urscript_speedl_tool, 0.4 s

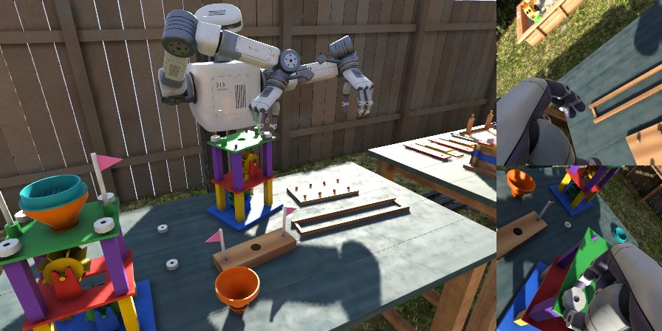R 49 258 854, 0 100 0, -73 0 -69, 12, tips 15 28 124, 15 65 125, 6 45 63, -10 42 57, -22 41 51. L 357 227 980, 0 100 0, -39 0 92, 60, tips 15 -9 124, 24 -84 125, 6 -84 125, -10 -40 66, -22 -40 59. Base. Camera 529, -1 40 92, 100 4 0

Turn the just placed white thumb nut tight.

speedl(in_tool([0.002, 0.002, -0.002, 0.00, 0.00, -0.71]), a=5) # right
rq_move(255) # right
set_thumb([0.000, 0.000, 0.000]) # right
set_index([0.000, 0.000, 0.000]) # right
set_middle([0.000, 0.000, 0.000]) # right
set_ring([0.000, 0.000, 0.000]) # right
set_little([0.000, 0.000, 0.000]) # right
speedl(in_tool([0.000, 0.000, 0.000, 0.00, 0.00, 0.00]), a=5) # left
rq_move(96) # left
set_thumb([0.000, 0.000, 0.000]) # left
set_index([0.000, 0.000, 0.000]) # left
set_middle([0.000, 0.000, 0.000]) # left
set_ring([0.000, 0.000, 0.000]) # left
set_little([0.000, 0.000, 0.000]) # left
set_base([0.000, 0.000, 0.000])
